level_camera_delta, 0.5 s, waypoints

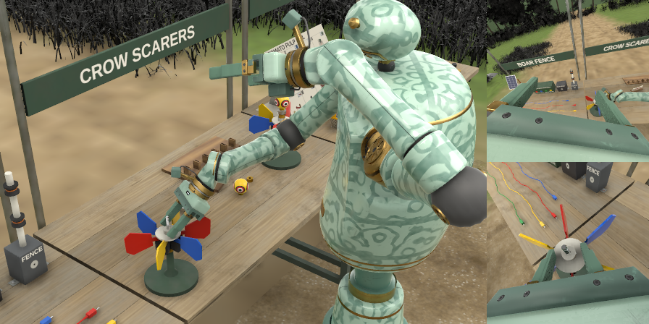R -196 1045 1436, -64 72 -28, -40 0 92, 48. L -13 485 1129, -82 32 47, 57 42 71, 110. Base. Camera 1221, 0 51 86, 100 0 0

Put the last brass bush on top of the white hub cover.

R548453545500508501500 L500500500 B500500500
